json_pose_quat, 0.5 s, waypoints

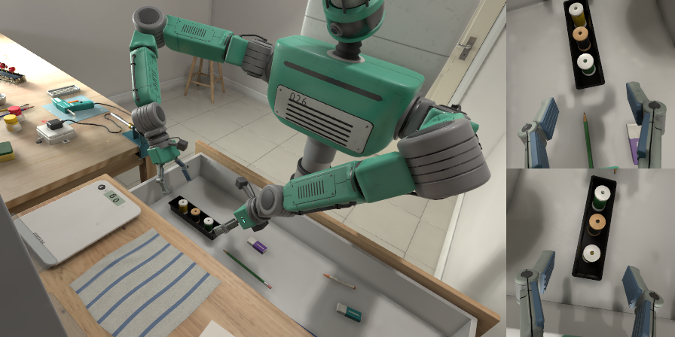R 388 -271 98, 0 55 -84, 100 0 0, 80. L 387 -60 95, 0 -61 -79, -100 0 0, 80. Base. Camera 872 284 737, -68 -42 -60, -61 78 14
{"right": {"position": [0.388, -0.271, 0.098], "rotation": [0.204, -0.677, -0.678, -0.203], "gripper": 0.080}, "left": {"position": [0.387, -0.060, 0.095], "rotation": [0.227, 0.671, -0.668, 0.228], "gripper": 0.080}, "base": [0.000, 0.000, 0.000]}

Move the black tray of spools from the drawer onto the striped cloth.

{"right": {"position": [0.391, -0.255, 0.073]}, "left": {"position": [0.390, -0.079, 0.071], "gripper": 0.079}}
